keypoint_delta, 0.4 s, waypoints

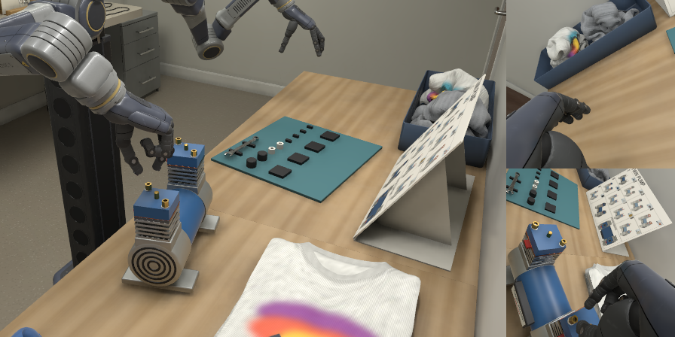R -151 404 724, 0 100 0, 88 0 48, 7, tips 15 31 124, 16 62 125, 6 44 74, -10 40 66, -21 39 60. L 170 450 1583, 0 100 0, -99 0 15, 96, tips 15 12 123, 21 -106 124, 4 -106 125, -13 -107 122, -28 -104 102. Base. Camera 1425, 2 49 87, 100 -5 0

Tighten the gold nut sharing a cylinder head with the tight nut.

R500503500503499504496500497t500500500i500500500m501499499r500500500l499501498 L500500500500501501500500499 B500500500
